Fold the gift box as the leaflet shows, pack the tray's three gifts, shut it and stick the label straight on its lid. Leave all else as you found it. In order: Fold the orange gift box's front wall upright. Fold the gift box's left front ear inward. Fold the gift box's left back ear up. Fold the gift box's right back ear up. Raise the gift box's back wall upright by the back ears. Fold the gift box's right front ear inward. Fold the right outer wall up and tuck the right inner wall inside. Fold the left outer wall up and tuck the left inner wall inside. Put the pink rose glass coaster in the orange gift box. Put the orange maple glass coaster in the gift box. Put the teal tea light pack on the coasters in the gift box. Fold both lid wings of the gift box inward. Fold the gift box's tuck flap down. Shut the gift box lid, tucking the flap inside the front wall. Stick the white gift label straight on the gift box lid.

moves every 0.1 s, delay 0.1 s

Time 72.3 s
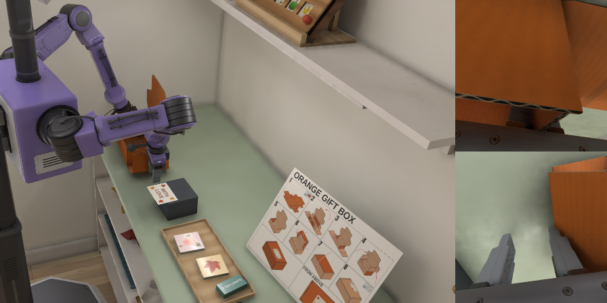C532 R456760618492598520464478591046e481657543 L431766697542589516463501593008e378640677

R491483526515500507500
R491489526512500506500
R491493525510500505500
R492490522506500503500
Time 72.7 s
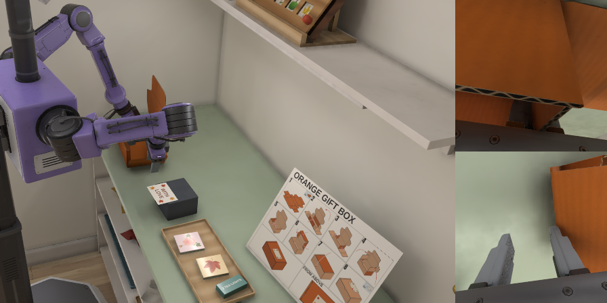C532 R453753626485592537466460585048e483658538 L431766697541590517463500593007e379639676

R494487519
R493484519
R493484521e496495512
R491488524
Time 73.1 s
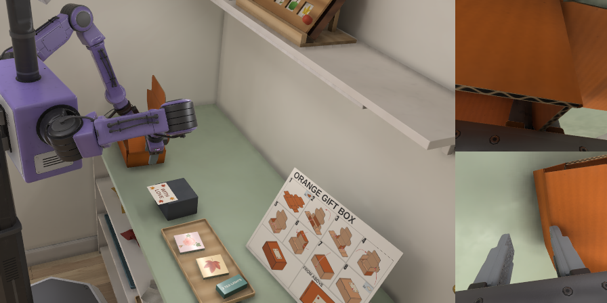C532 R450748632485591539466458584048e482656542 L431766697541590517463500593007e380639676

R490492528
R489498530
R489504529
R491510525
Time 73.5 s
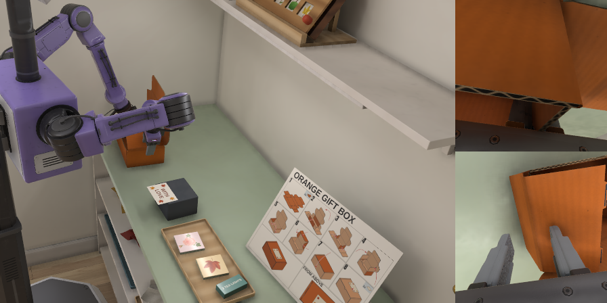C532 R446746642485591539466458584048e479656551 L431766697541590516463500593007e380639676

R493514522e493512521
R497515516495500496500e489508525
R502515511490501491500
R506514507487501486500
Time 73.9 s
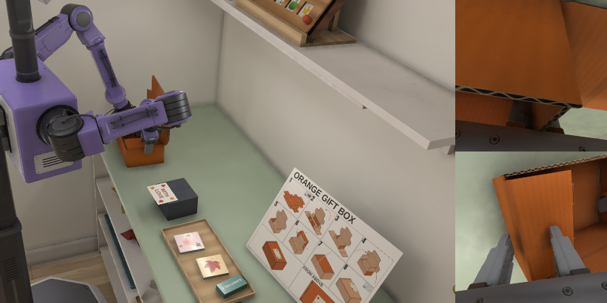C532 R445750647489594533465465587048e475658560 L431766697541590516463500593007e379639676

R508514507486502484500
R510514506487502483500
R512514505489502482500e473496530
R514511504493502481500
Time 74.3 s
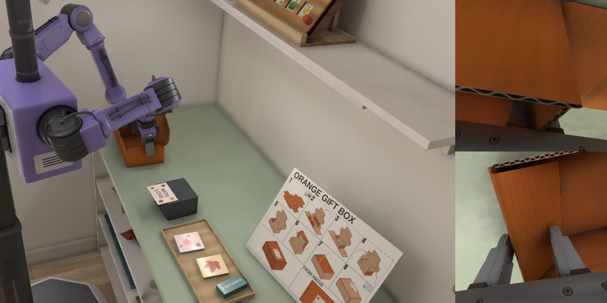C532 R448755649509598517462488592048e465655573 L431766697541590516463500593007e379639676

R516508503495502481500
R518509501497502481500
R518512499498502482500
R515516497498501487500
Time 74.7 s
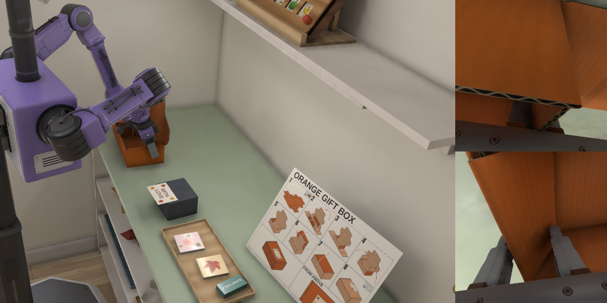C532 R453758648533594512463502593049e457653581 L431766697541590516463500593007e379639676

R512518496497501491500
R509517492e498507503
R509515488e505506498
R508511487e507501495
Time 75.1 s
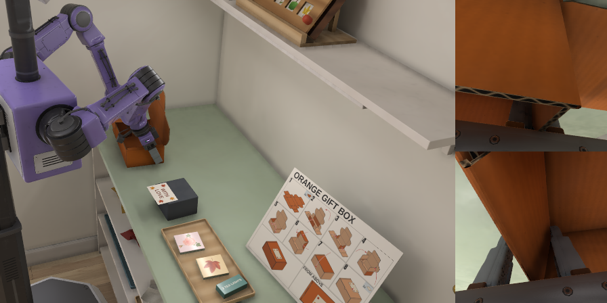C532 R456762645541591510464506593049e455655583 L431766697542590516463500593007e379639676

R508508487
R507505489
R506505491
R506509493
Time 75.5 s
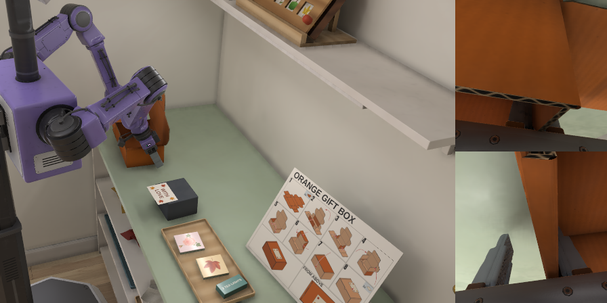C532 R457763642540591510464506593051e456654582 L431766697542589516464500593007e379639676

R505513494
R505517495
R505520496
R505519495
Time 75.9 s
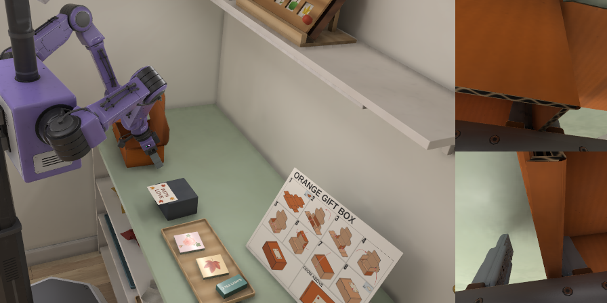C532 R457765643540591511464505593051e456655582 L431766697542589516464500593007e379639676

R505517495
hold
hold
hold
